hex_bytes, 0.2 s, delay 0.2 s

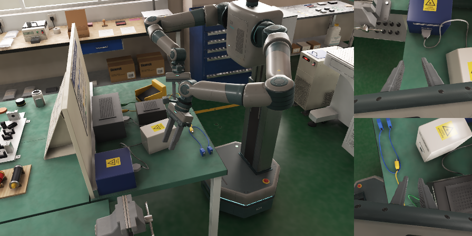R -25 831 1310, -3 92 -39, -100 0 9, 28. L -68 796 937, -36 91 -21, -50 0 87, 49. Base. Camera 968, -2 58 82, 100 4 0

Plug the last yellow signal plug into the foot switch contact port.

7BA7C09A387A802706C7B8008008008008008009E6800800800
